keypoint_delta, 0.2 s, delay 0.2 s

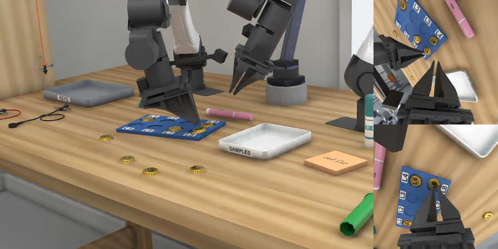R -4 341 1249, 23 97 -2, -3 -1 -100, 10. L 80 289 1272, -50 87 1, 87 50 -2, 7. Camera 379, -2 27 96, 100 7 0

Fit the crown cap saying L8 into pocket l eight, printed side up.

R477510498552482498551482498 L500500500500500500500500500
